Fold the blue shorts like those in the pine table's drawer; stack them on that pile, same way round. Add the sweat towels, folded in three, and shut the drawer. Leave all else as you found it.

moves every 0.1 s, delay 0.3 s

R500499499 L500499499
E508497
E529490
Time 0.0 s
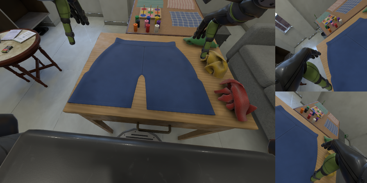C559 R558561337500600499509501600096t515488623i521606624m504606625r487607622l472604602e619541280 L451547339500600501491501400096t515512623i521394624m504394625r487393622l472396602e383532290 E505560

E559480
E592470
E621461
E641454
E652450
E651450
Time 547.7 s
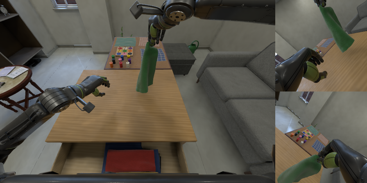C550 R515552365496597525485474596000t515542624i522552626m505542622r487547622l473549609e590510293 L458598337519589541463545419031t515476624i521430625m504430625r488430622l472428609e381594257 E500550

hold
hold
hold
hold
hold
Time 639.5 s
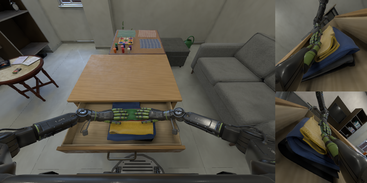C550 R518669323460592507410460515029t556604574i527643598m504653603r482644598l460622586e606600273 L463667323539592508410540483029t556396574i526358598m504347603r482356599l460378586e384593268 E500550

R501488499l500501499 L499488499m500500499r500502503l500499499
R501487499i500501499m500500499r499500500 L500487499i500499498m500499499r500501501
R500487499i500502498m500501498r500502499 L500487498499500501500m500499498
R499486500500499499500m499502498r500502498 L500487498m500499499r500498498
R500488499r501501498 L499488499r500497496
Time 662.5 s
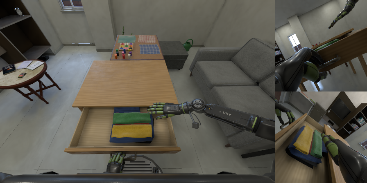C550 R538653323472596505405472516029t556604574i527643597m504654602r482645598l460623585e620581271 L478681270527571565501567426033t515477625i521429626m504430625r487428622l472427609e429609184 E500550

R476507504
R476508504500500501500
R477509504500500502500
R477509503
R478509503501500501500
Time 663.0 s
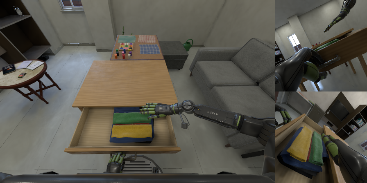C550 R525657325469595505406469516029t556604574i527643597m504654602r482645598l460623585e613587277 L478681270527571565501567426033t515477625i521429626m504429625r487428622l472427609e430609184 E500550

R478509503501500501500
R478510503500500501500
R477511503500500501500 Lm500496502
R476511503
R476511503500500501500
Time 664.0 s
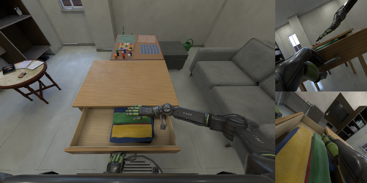C550 R501669328466594505408465516029t556604574i527643597m504654602r482645598l460623585e595599286 L478681270527571565501567426033t515477625i521429626m504429626r487428622l472427609e430609184 E500550

R490520502
R494521501
R497519501
R499515501
R500511500
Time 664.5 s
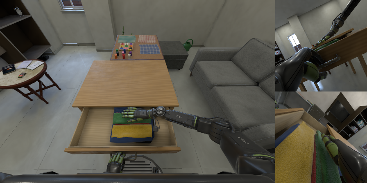C550 R494679328465593506408464515029t556604574i527643597m504654602r482645598l460623585e586607285 L478681270527571565501567426033t515477625i521429626m504429626r487428622l472427609e430609184 E500550

R500505500
hold
R500500501
Rm500500499
Lm499497500
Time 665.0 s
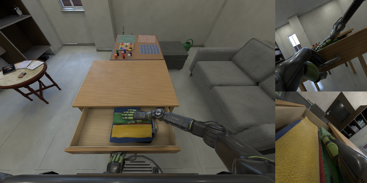C550 R494684328464593506408464515030t556604574i527643597m504654602r482645597l460623585e582611283 L478681271527571565501567426033t515477625i521429626m504429625r487428622l472427609e430609184 E500550

R500502500m500499500
R500504501
R500505501m500500501
R500505500i499500500m500500501
R500505500r500499500 Lm500497501
R500506500
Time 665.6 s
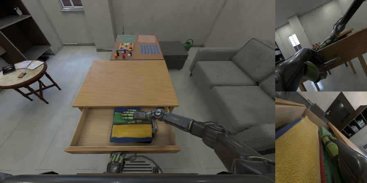C550 R494686329464593506408464515030t556604574i527644597m504654601r482645597l460623585e581611282 L478681271527571565501567426033t515477625i521429626m504429625r487428622l472427609e430609184 E500550

R500506500
R500505501i500499501m500498502
R500505501
R501506500r500499502
R501506500r500498502
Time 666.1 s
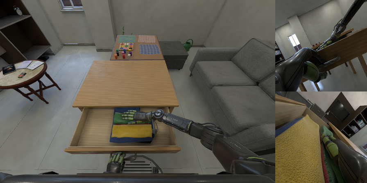C550 R494687329463593506408463515030t555604574i526644596m504654601r482646596l460623585e580613281 L478681271527571565501567426033t515477625i521429626m504429625r487428622l472427609e430609184 E500550

Ri500498502m500497503r500498503
Ri500498503
Ri500497503r501497504
Rm500497504
Ri500497503 Lm501497501
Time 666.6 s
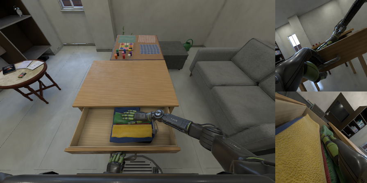C550 R494688329463593506409462515030t555604574i527645595m505654601r482646596l460623585e579613281 L478681271527571565501567426033t515477625i521429626m504429625r487428622l472427609e430609184 E500550

hold
Rm499497504
R501501500i500497504r500497504 Lt500494500i500506500m500505500r500505500l500505500
R501495499499500497500
R501487499t500499501m499497503r501497503 Lt500494500i500506500m499506500r500505500l500505500
R502478499499500497500 Lt500495500i500506500m500506500r500505500l500505500
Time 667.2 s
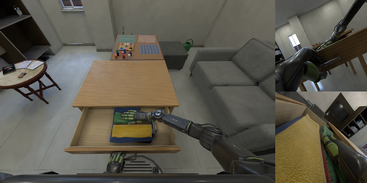C550 R494688329463593506409462515030t555604574i527644596m504654602r482645597l460623585e580613281 L478681271527571565501567426031t515476625i521431626m505429626r487430622l472428609e430609184 E500550

R502473499t501500500 Lt500495500i500506500m500506500r500505500l500505500
R503472499499500498500t500500499i500501499m501500499r500502498 Lt500495500i500506500m500506500r500505500l500505500
R506475498i500502498m501502497r499502497 Lt500495500i500506500m500506500r500505500l500505500
R513477498i500502498r499502498 Lt500495500i500507500m500506500r500505500l501505500
R519479496m500502498 Lt500495499m500506499r500505500l501505500
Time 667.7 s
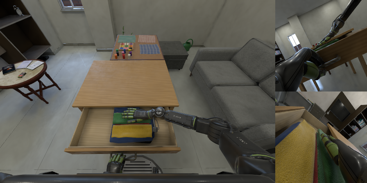C550 R495677328467594505407466516027t556604575i527641599m504651605r483643600l460623585e588604287 L478681271527571565501567426012t515467625i521441626m504439626r487438622l472437609e430609184 E500550

R525481496500500499500t500501500i500500499e525485493 Lt500499499i500501499m500506499r500505500l500505500
R528483495 Lt501488496i499509496m500503498r500509500l500508500
R529485495 Lt503475490i498516493m500504497r500507500
R529487495 Lt505464481i498522490m500507495l502503499
R528489495499500499500t501499500 Lt505466482l503504498
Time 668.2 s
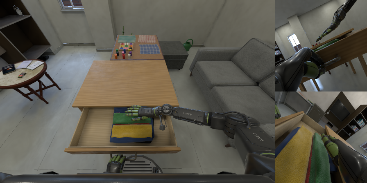C550 R506666326468595506407468516029t556604574i527643597m504653602r482645598l460623585e600595285 L478681271527571564501567426002t515463624i521444626m504448625r487447622l472444610e430609184 E500550

R527490496 Lm501505497
R526490496t500500501 Lt504469484i498522490m501504498l502503499
R527491495500501499500
R527491495
R527492495500501500500
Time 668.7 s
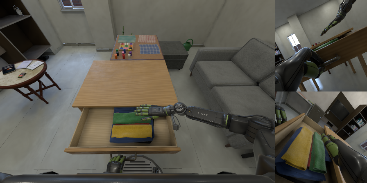C550 R521660323469595505407468517030t556604574i527643597m504653602r482645598l460623585e611589278 L478682271527572564500567425000t516459623i521445626m504450623r487451622l472445610e430609184 E500550

R528493495500501500500
R529494495500502499500
R529495494499502499500
R528496495499502500500
R526496496500502500500 Lm500503499
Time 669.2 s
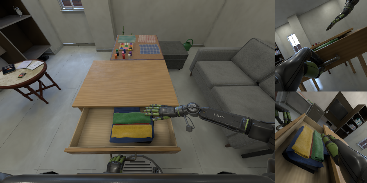C550 R538656321470595506407469519029t555604575i527643597m504653602r482645598l460623585e620583268 L478682271527572564500567425000t515459623i521445626m504450623r487451622l472445610e429609184 E500550

R522498496500502499500
R516499497
R509499499
R504500500
hold
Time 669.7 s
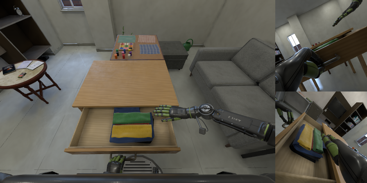C550 R549655319470595507407470522029t555604575i527643597m504653602r482645598l460623585e625579261 L478682271527572564500567425000t515459623i521445626m504450624r487451622l472445610e429609184 E500550

hold
hold
R499499500
hold
R498499500 Lt503470484m501502499l502504498
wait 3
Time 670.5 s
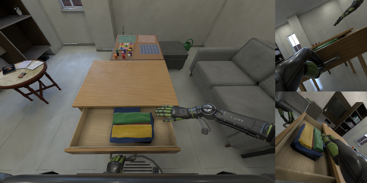C550 R551655319471595507407470522029t555604575i527643597m504653602r482645598l460623585e625579261 L478682271527572564500567425000t515459623i521445626m504450624r487451622l472445609e429609184 E500550

L500496500t505468483i499521490m500505497l501501500
L500496503
L499496506
L499496510
L499496513
L499496515
L499495516
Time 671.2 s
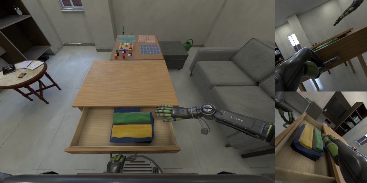C550 R550655319471595507407470522029t555604575i527643597m504653602r482645598l460623585e625579261 L478682272527572564500566425000t515459623i520447625m505451623r487451622l473445609e430610185 E500550

L499495516
L499495516
L499495516
L499495516
L499495516
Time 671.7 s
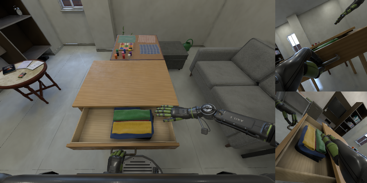C550 R550655319471595507407470522029t555604575i527643597m504653602r482645598l460623585e625579261 L478682280527572564501566425000t515459623i520447625m505451623r487451622l473445609e430612188 E500550

L499495516
L499495516
L499495515
L499495514
L499495513
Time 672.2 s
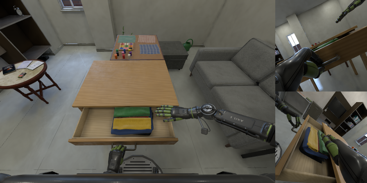C550 R550655319471595507407470522029t555604575i527643597m504653602r482645598l460623585e625579261 L478682286527572564501566425000t515459623i520447625m505451623r487451622l473445609e431615191 E500550

L499495512
L499495510
hold
hold
L499495502
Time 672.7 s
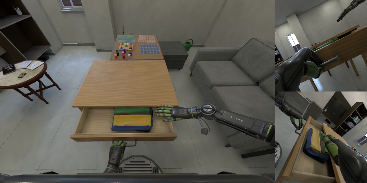C550 R550655319471595507407470522029t555604575i527643597m504653602r482645598l460623585e625579261 L478682291527572564501566425000t515459623i520447625m505452623r487451622l473445609e432617193 E500550

hold
L499495503
L499496506
L499496509
L499495512
L499495515
L499495517
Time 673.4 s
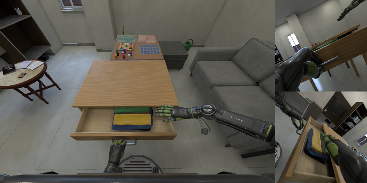C550 R550655319471595507407470522029t555604575i527643597m504653602r482645598l460623585e625579261 L478682293527572564501566425000t515459623i520447625m505452623r487451622l473445609e432618194 E500550

L499496517
L499495517
L499495517
L499495516
L499496515
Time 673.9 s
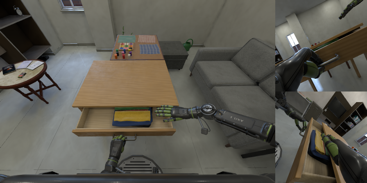C550 R550655319471595507407470522029t555604575i527643597m504653602r482645598l460623585e625579261 L478682300527572564501566425000t515459623i520447625m505452623r487451622l473445609e433621199 E500550

L499496514
L499495512
L499495510
L499496508
hold
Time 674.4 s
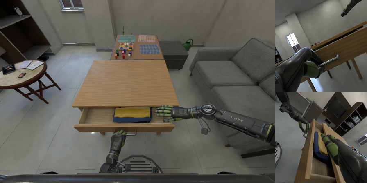C550 R550655319471595507407470522029t555604575i527643597m504653602r482645598l460623585e625579261 L478682307527572564501566425000t515459623i520447625m505452623r487451622l473445609e434623203 E500550

hold
L499495500500500501500
hold
hold
L499496501
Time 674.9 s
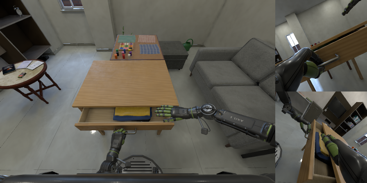C550 R550655319471595507407470522029t555604575i527643597m504653602r482645598l460623585e625579260 L478682309527572564501566425000t515459623i520447625m505452623r487451622l473445609e435624204 E500550

L499496504
L499496508
L499496512
L499496515
L499496516
L499496517
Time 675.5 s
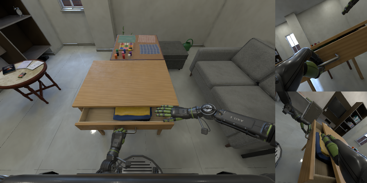C550 R550655319471595507407470522029t555604575i527643597m504653602r482645598l460623585e625579261 L478682311527572564500566425000t515459623i520447625m505452622r487451622l473445609e435625206 E500550

L499496518
L499496520
L498496520
L498496519
L498496518
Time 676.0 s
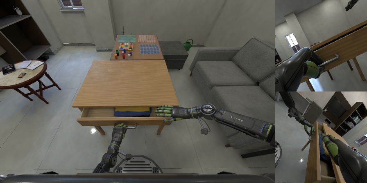C550 R550655319471595507407470522029t555604575i527643597m504653602r482645598l460623585e625579260 L478682320527572564500566425000t515459623i520447625m505452622r487451622l473445609e437627213 E500550

L498496517
L498496516
L498496515
L498496514
L498496512
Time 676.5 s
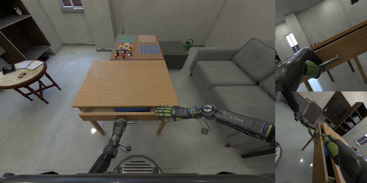C550 R550655318470595507407470522029t555604575i527643597m504653602r482645598l460623585e625579260 L478682330527572564500566425000t515459623i520447625m505452622r487451622l473445609e438629220 E500550

L498496510
L498496507
L499496504
hold
hold
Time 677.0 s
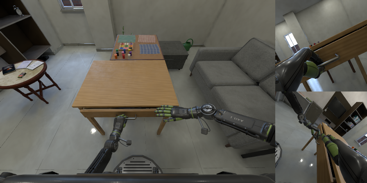C550 R550655318471595506407470522029t555604575i527643597m504653602r482645598l460623585e625579260 L478682336527572564501566425000t515459623i520447625m505452622r487451622l473445609e438630225 E500550

hold
L498496501
L498496503
L498496504
L498496504
L498496503
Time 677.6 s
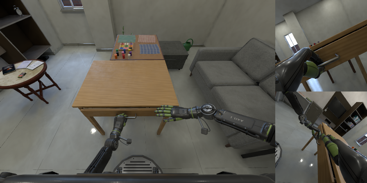C550 R550655318470595507407470522029t555604575i527643597m504653602r482645598l460623585e625579260 L478682337527572564501566425000t515459623i520447625m505452622r487451622l473445609e438630226 E500550

L498496503
L498496504
L498496504
L498496504
L498496504
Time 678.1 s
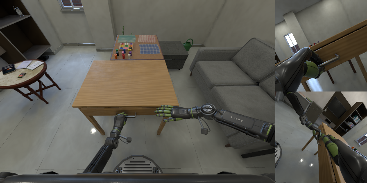C550 R550655318471595506407470522029t555604575i527643597m504653602r482645598l460623585e625579260 L478682340527572564501566425000t515459623i520447625m505452622r487451622l473445609e439631228 E500550

L498496504
L498496504
L498496503
L498496503
L498496504
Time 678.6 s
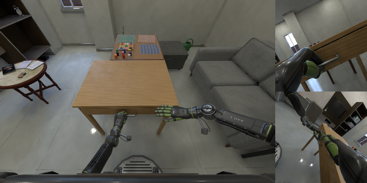C550 R550655318470595506407470522029t555604575i527643597m504653602r482645598l460623585e625579260 L478682342527572564501566425000t515459623i520447625m505452622r487451622l473445609e439631230 E500550

L498496504
L498496504
L498496504
L498496504
L498496505
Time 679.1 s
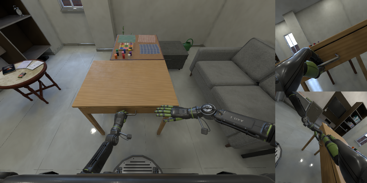C550 R550655318471595506407470522029t555604575i527643597m504653602r482645598l460623585e625579260 L478682344527572564501566425000t515459623i520447625m505452622r487451622l473445609e439631232 E500550

L498495506t504468483i499517492l500501499
L498495507501500500500
L499499500500500500500i499515493
Li498515493
L499498499i498517492m500503499r500501500
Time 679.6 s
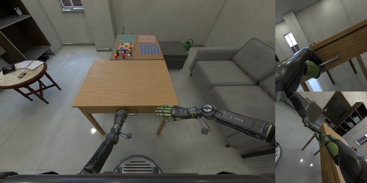C550 R550655319471595507407470522029t555604575i527643597m504653602r482645598l460623585e625579260 L478682345527572564500566425000t515459623i522451624m505453622r487451622l473447608e439631234 E500550

Li500518491
hold
Li498518491r500501500
Lt504470485
L499497499t502485494i499509496m500501499
Lt500501500i499500500m500499500r500499500
L499496498t500502500i500497500m500497500r500497500l500497500
L499496497t500503499i500495500m500495500r500494500l500495500
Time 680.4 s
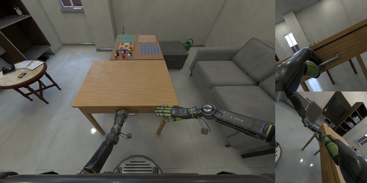C550 R550655318470595506407470522029t555604575i527643597m504653602r482645598l460623585e625579260 L478682345527572564501566425000t515459623i521450625m504453622r487453622l473447608e439631233 E500550

Lt500509499i500485500m500487501r499481501l499489501
L499499497t501513500i500484501m500486502r500484500
L499499497t501514500m500486502l499488501
L499499497t500505501m500491502r501495499l500492500
Lm500492502r500493500
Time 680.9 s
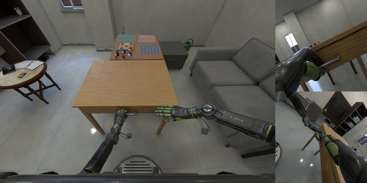C550 R550655318471595507407470522029t555604575i527643597m504653602r482645598l460623585e625579260 L478681345527572564501566425018t515471623i521437625m504440623r487438622l472437609e439631232 E500550

L500499499t500497501m499493502r500495500
L500498499m499493502r500497500
L499496498m499493502
L499495497
L499495496m500495501
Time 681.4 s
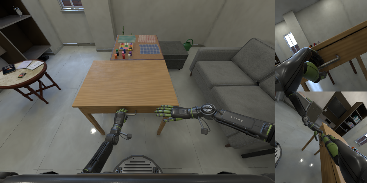C550 R550655319471595507407470522029t555604575i527643597m504653602r482645598l460623585e625579261 L478680344527572564501566425028t515476625i521432625m504433625r487431621l472429609e440631231 E500550

L499495496r500501500
L499496496m501499500
L500495496m500503499
L500495495m500504499
L500495495
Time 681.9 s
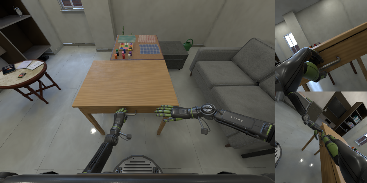C550 R550655318470595507407470522029t555604575i527643597m504653602r482645598l460623585e625579260 L478678342527572564500566425031t515475625i521432625m504427626r488431621l472429609e440631228 E500550

L500495496
L499495496
L499495496
L499495496
L500495496
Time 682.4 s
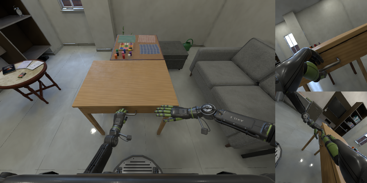C550 R550655319470595507407470522029t555604575i527643597m504653602r482645598l460623585e625579260 L478676340527572564500566425029t515475625i521432625m504431625r488431621l472429609e441630225 E500550

L500494496
L500495496
L499495496
L499495495
L499495495
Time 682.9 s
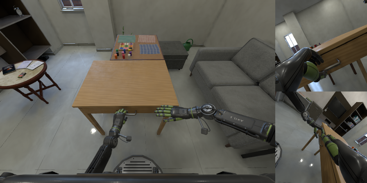C550 R550655319470595507407470522029t555604575i527643597m504653602r482645598l460623585e625579260 L478673338527572564500566425029t515475625i521432625m504431625r488431621l472429609e441630222 E500550

L500495496
L500495496
L499495496
hold
hold
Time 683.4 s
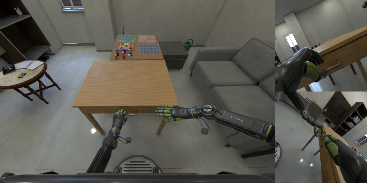C550 R550655319471595507407470522029t555604575i527643597m504653602r482645598l460623585e625579261 L478671336527572564500566425029t515475625i521432625m504431625r488431621l472429609e442629219 E500550

hold
hold
hold
L500498499
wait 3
R500498497500503500500 L498495495t500511500i500488500m500489500r500489500l501491500
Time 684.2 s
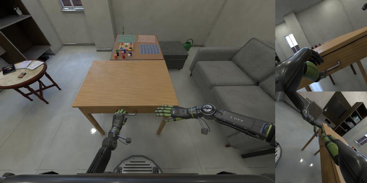C550 R550655319470595507407470522029t555604575i527643597m504653602r482645598l460623585e625579261 L478670335527572564500566425029t515475625i521432625m504431625r488431621l472429609e442629218 E500550

R500496495500506501500 L498491490500499500500t500523500i500477500m500483501r500481501l499477499
R500494491501508501500 L497486484499498501500t500529500i500468500m500474501r500469501l498472495
R500493490501510501500 L495482480498497501500t500524498m500473499r500475500l500480493
R500493488501512502500 L492481479498498502500t500516497r500484499
R499493489501512502500 L491482479497498502500i500496499r500493499l501494497
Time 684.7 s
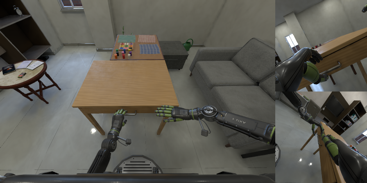C550 R551653316470595510410469531029t555604575i527643597m504653602r482645598l460623585e627577257 L477666330525573563501565424082t515501625i521401626m504408627r487404623l471403606e445628213 E500550

R499493489501511501500 L490483479497499502500
R499493489501511501500 L489484480497500503500t500501500
R499493489501511501500 L488484481496500503500e497489480
R499493490501510501500 L487485481496500502500
R499492490501510501500 L485485480495501503500
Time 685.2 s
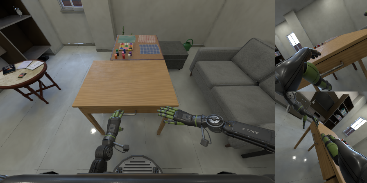C550 R551650311471594517419466547029t555604575i527643597m504653602r482645598l460623585e630572250 L472658320520577560500561421096t515512623i521395624m504394625r487393622l472397603e450622199 E500550

R499493490500510501500 L483486481495501503500
R499494491500508501500 L484487483495501503500
R498494492501507501500 L485490486495501503500
R498495494501506501500 L488493490496501503500
R499497497 L491495493497501502500e489496495
